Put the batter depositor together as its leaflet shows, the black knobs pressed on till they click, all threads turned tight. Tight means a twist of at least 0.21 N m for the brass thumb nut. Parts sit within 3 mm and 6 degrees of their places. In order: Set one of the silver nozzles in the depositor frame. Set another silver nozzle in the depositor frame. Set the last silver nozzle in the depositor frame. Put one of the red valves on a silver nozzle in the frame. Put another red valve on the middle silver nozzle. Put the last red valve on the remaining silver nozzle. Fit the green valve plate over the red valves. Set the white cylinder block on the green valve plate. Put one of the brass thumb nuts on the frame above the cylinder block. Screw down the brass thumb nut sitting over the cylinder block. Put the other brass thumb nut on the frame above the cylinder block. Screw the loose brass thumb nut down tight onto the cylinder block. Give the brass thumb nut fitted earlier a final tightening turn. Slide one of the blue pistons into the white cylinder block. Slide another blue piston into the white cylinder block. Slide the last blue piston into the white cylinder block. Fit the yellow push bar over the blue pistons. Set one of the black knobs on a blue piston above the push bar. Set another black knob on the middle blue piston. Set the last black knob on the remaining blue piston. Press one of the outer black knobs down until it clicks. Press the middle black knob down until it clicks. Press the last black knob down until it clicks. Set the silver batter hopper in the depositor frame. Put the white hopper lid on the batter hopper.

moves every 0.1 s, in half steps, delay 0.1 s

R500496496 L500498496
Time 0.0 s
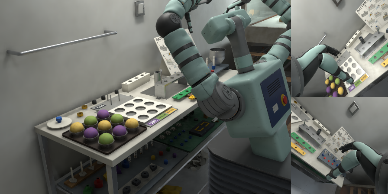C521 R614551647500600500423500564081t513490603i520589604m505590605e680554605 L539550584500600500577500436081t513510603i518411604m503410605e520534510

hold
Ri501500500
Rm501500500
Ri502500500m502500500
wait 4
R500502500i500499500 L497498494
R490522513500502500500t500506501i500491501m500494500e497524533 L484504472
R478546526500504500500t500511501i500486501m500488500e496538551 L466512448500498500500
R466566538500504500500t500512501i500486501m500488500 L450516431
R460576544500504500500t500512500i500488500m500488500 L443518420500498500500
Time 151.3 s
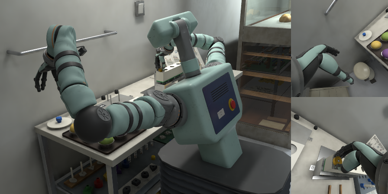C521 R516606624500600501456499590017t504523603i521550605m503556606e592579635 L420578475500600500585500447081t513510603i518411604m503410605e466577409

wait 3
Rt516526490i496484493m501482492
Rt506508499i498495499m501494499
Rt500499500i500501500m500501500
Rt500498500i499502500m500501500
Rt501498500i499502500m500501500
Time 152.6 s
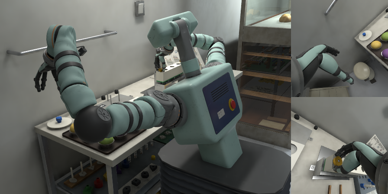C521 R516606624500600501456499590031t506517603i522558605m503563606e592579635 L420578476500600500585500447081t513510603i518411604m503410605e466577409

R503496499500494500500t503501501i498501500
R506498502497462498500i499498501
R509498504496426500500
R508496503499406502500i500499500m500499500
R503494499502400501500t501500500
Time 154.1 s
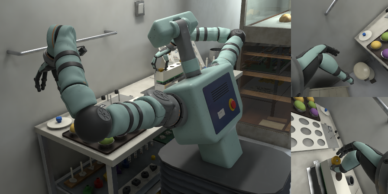C521 R517605624500600500400500504035t513516605i520563605m505563605e614568621 L420578476500600500585500447081t513510603i518411604m503410605e466577409

Rt500505500i500496500m500496501
Rt500499500i500495500m500496501
Rm500496500
Ri500495500m501494500
Ri500501500m501494500
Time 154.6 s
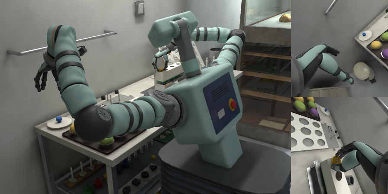C521 R517605624500600500400500504026t513518605i520556605m505557606e614568621 L420578476500600500585500447081t513510603i518411604m503410605e466577409

Rt500502500i500499500m500499500
R504498498t501518496i499492498m499493497
Rt503532489i498485495m499487493
Ri498485495m499486493
R503498499500504500500i498485494m500486493
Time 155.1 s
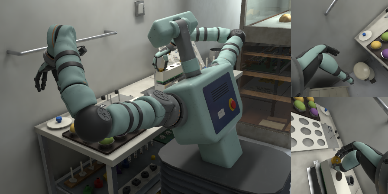C521 R517605624500600500400500504021t512521604i520554605m505554605e614568621 L420578476500600499585500447081t513510603i518411604m503410605e466577409

R503498499500520500500i498484494
R504498498500538500500t504529488i497484494
R504496498500544500500t505532487i497483494m499484493
R504496498500544500500t508535484i496482493m498482491e488516516
R503498499500546500500t511537482i496481492m497479490
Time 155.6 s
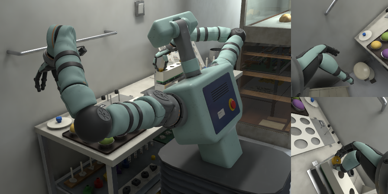C521 R517605624500600500405500531020t507522604i521553605m507555605e614567620 L420578475500600500585500447081t513510603i518411604m503410605e466577409

R503498499500546500500t513537482
R504498500500546500500t516537482
R504498500500542500500t518537482m494478489
R504496500500526500500
Rt522537481m494478488
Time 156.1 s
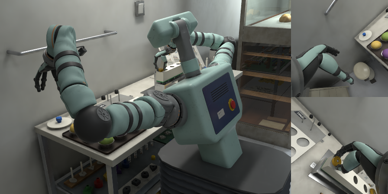C521 R517606624500600500424500565016t500523602i521550604m510554605e605579630 L420578476500600500585500447081t513510603i518411604m503410605e466577409

Rt524537481
hold
Rt518528490i497488495m498483492
Rt506508499i499496499m500495498
Rt500499500i500501500m502500500
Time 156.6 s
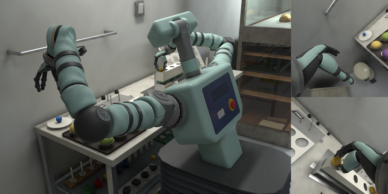C521 R517606624500600500425500566016t500524602i521550604m507555605e604579631 L420578476500600500585500447081t513510603i518411604m503410605e466577409

Rt500499500i500502500m501501500
Rt500498500i499502500m501501500
Rt501498500i499502500m500502500
Rt504494500i499506500m499505499
Rt508492501i500510500m499508499
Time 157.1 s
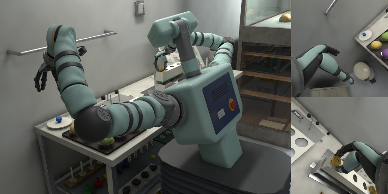C521 R517605624500600500426500567023t499521602i522555605m508558606e604579631 L420578475500600500585500447081t513510603i518411604m503410605e466577409

Rt510495502i499511500m498506500
Rt509498501i499506500m498502500
R504498498500492500500t506500501i499501500
R504500498500462500500
R504498498500430500500e557420437
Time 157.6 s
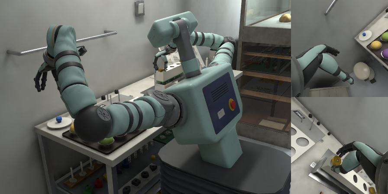C521 R517606624500600500421501562037t511515604i520564605m506564605e605579631 L420578476500600499585500447081t513510603i518411604m503410605e466577409

R503494499502416501500t501501500
R502492501501416503500
R501496503500444504500
hold
R503498499500496500500
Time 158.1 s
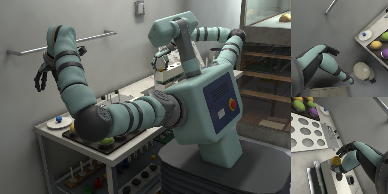C521 R517606624499600500400499504035t512515604i520563605m506564605e614568621 L420578476500600499585500447081t513510603i518411604m503410605e466577409

R504496498
hold
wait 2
Rt501504500i500496500m500495500
hold
Rt500504500i500496500m500495500
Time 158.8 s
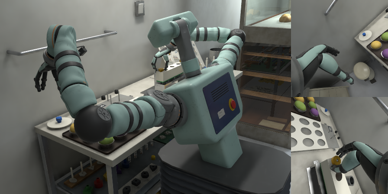C521 R517605624499600500400499503034t512516604i520563605m506563605e614568621 L420578476500600499585500447081t513510603i518411604m503410605e466577409

Rt500504500i500496500m500495500
Rt500499500i500496500m500495500
Ri500496500m500495500
Ri500496500m499500500
Ri500496500
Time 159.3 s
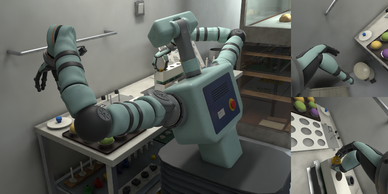C521 R517605624499600500400499503026t512518604i520556605m506556606e614568621 L420578476500600500585500447081t513510603i518411604m503410605e466577409

Rt500501500i499500500m500499499
Rt501515497i499495498m500492497
Rt503529491i498487496m500485494
Rt505538483i497481493m499480491
R503496499500510500500
R502496497500528500500t505537483i497480492m498480491
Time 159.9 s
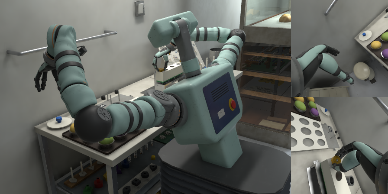C521 R517606624499600500400499503021t513521604i520554605m506554605e614568621 L420578476500600499585500447081t513510603i518411604m503410605e466577409

R502496497500540500500
R504498498500544500500t507537482m497480490
R503498499500546500500
R503498499500546500500
R504498500500546500500t514536482i497483493e464568553
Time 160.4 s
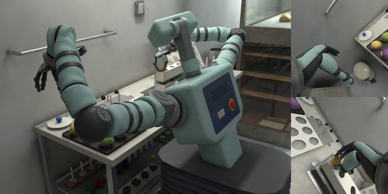C521 R517606624500600500407500538018t505522603i521552605m501553605e613567621 L420578475500600500585500447081t513510603i518411604m503410605e466577409

R504496500500546500500
R503496499500538500500t517535483i495482492m505484492
R501496498500520500500
hold
Rt520534483i496480491
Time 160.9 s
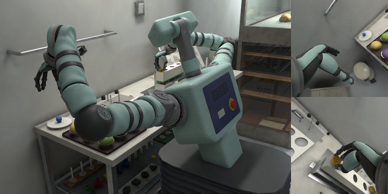C521 R517606625499600500425499567015t502524602i521553605m502551604e604580631 L420578476500600499585500447081t513510603i518411604m503410605e466576409

hold
R499496494500500500500
Rt511533484i491485494
hold
hold
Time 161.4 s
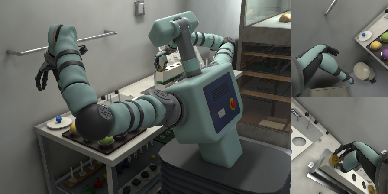C521 R518606626499600501426499567012t505525603i527552605m504547604e605579631 L421577476500600499585500447081t513510603i518411604m503410605e466577409

Rt513530487i495483493
Rt507515496i499492497m500494497
R499496487t501499500i501500500m500500501
R499496487498498499500t501498500i501501500m500501500
Rt502498500i501502500m500501500
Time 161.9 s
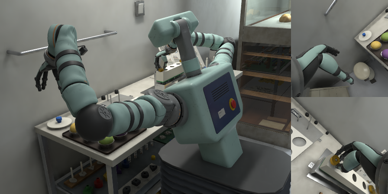C521 R518606626499600501426499567012t502526602i522554605m504548604e605579631 L421577476500600499585500447081t513510603i518411604m503410605e466576409

Rt502498500i501502500m500501499
Rt502498500i501503500m500502499
Rt507491502i499508500m501511500
Rt511489502i498508500m501514500
Rt514490502m502514500
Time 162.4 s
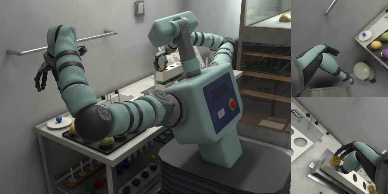C521 R517605625499600501426499567023t502521602i523558605m503554604e604579631 L421577476500600499585500447081t513510603i518411604m503410605e466576409

Rt508496501i498502500m501506500
Rt502500501m501500501
Rt499502500i499500500
hold
Rm500499500
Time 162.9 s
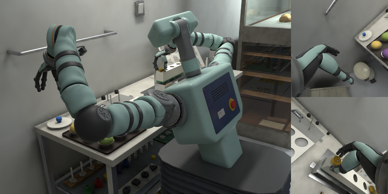C521 R517606624500600500426500567039t513513604i520564605m505565605e604580631 L420578476500600499585500447081t513510603i518411604m503410605e466576409

hold
R503496499
R503486499
R504470500
R518468516500496500500
R533478538498486499500e574410426
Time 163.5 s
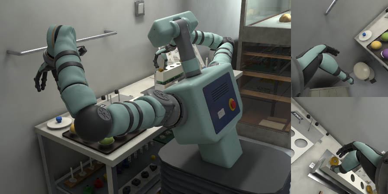C521 R518602625500600500425500566037t513514604i520564605m505564605e604579631 L420578476500600499585500447081t513510603i518411604m503410605e466576409

R541482550500480500500
R553484565503474502500
R564494582502470501500
R569500589502468501500
R569502589502466501500e524526496
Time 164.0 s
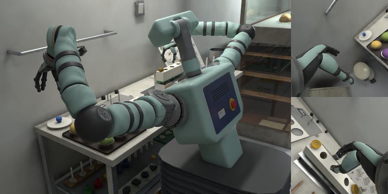C521 R531599642500600500412500548037t513514604i520564605m505564605e621561611 L420578475500600500585500447081t513510603i518411604m503410605e466576409

R569502585501466498500e511532512
R565502580501466498500
R557502567501472498500
R546500554502478497500
R525500531502486497500
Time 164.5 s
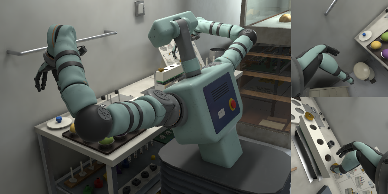C521 R548600664499600499402499520037t513514604i520564605m505564605e625567612 L420577476500600500585500447081t513510603i518411604m503410605e466576409

R509498508
hold
hold
hold
hold
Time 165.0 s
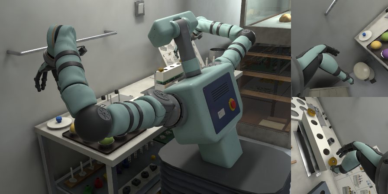C521 R550600667500600500401500516037t513514604i520564605m505564605e624568614 L420578476500600500585500447081t513510603i518411604m503410605e466576409

R498502499
R498504499
R500506500
R501508498
R501516498
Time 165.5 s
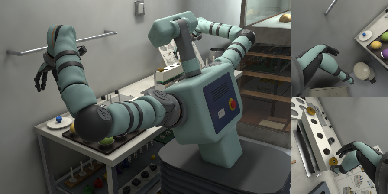C521 R550602667500600500401500516037t513514604i520564605m505564605e624568614 L420578476500600499585500447081t513510603i518411604m503410605e466576409

R501520498
R501514498
hold
hold
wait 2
Rt500502500i500497500m500497500
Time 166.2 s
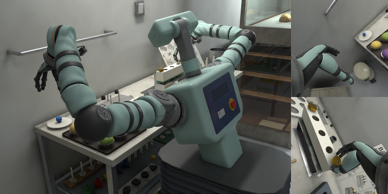C521 R550606667500600500401500516037t513514604i520564605m505564605e624568614 L420578476500600499585500447081t513510603i518411604m503410605e466576409

Rt500504500i500495500m500495500
Rm500495500
Rt500504500i500495500m500495500
Rt500503500i500495500m500495500
Rt500503500i500495500m500495500
Rt499499500i500495500m500495500
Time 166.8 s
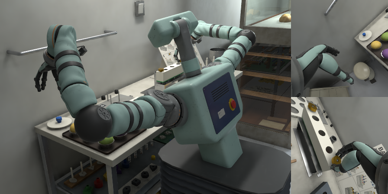C521 R550606667500600500401500516027t513518604i520557605m505558605e624568614 L420578476500600499585500447081t513510603i518411604m503410605e466576409

Rt500499500i500499500m500499500
Rt501514497i499494498m500493497
Rt503530490i498488495m499487493
R504496498500504500500t504539483i497482493m499482491
R501496498500522500500t504537483
R501496498500544500500i497481493m500481491
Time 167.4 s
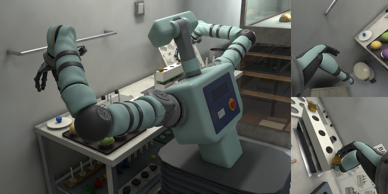C521 R550606667500600500402500518020t513521604i520554605m505554605e624568613 L420578476500600499585500447081t513510603i518411604m503410605e466576409

R502496501502554501500
R502496501502554501500m498480490
R503496499500554500500t509537482i497483493
R504496500500556500500
R504496500502556501500t514537482m494479489e487472487
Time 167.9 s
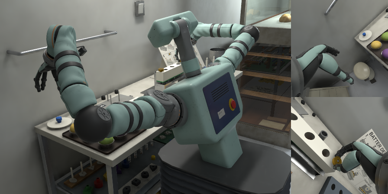C521 R549606667500600500420500560019t506521604i521551605m510555605e625561607 L420578475500600500585500447081t513510603i518411604m503410605e466576409

R504496500502554501500
R504496500500556500500
R504496500500556500500t515537481e475478503
R504496500500556500500e478490512
R506496499500556500500e477498521
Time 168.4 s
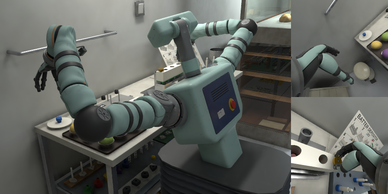C521 R549606667500600500460500592019t507522604i521551605m506556606e621553604 L420578476500600499585500447081t513510603i518411604m503410605e466577409

R506496499500556500500e475502527
R506496499500556500500t515537481
R506496499500556500500
R504496498500556500500e457492522
R504496498500556500500e456496524
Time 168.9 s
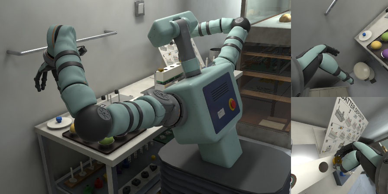C521 R550606667500600500511500599019t508522604i522552605m505556606e613551608 L420578476500600499585500447081t513510603i518411604m503410605e466576409

R506496499500554500500e455492519
R505496496500534500500t517536481i495483492
R505496496
hold
hold
